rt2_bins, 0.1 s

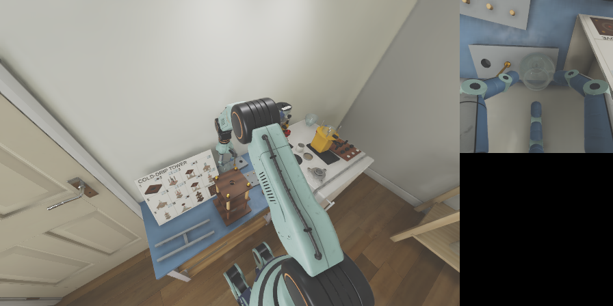R 562 -128 125, 0 0 -100, 43 90 0, 59, tips 0 -37 147, 32 18 147, -33 18 147. Base. Camera 44 167 811, 58 -37 -73, -54 -84 0

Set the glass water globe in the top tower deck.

0 128 127 121 128 128 128 150 128 128 128 128 128 128 128 128 128 128 128 128
